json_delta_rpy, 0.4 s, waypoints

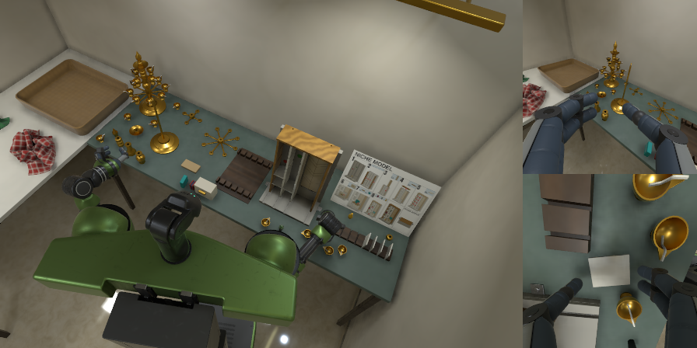R 480 -468 842, 0 0 -100, -99 14 0, 76, tips 0 -47 145, 12 46 146, -12 47 147. L 501 435 1221, 91 25 -35, 26 -97 0, 34, tips 0 26 145, 12 -25 147, -12 -25 146. Base. Camera -217 -183 2276, 56 2 -83, 14 -99 6

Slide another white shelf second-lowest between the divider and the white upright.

{"right": {"position": {"x": -0.6, "y": -0.5, "z": -27.9}, "rotation": {"roll": -0.1, "pitch": 0.0, "yaw": 0.0}, "thumb": {"thumb_x": 0.0, "thumb_y": -0.3, "thumb_z": 0.0}, "index": {"index_x": 0.0, "index_y": 0.8, "index_z": -0.2}, "middle": {"middle_x": 0.0, "middle_y": 0.4, "middle_z": -0.1}}, "left": {"position": {"x": -0.1, "y": -0.1, "z": 0.1}, "thumb": {"thumb_x": 0.0, "thumb_y": 0.1, "thumb_z": 0.0}, "index": {"index_x": 0.0, "index_y": -0.1, "index_z": -0.1}, "middle": {"middle_x": 0.0, "middle_y": -0.1, "middle_z": -0.1}}}
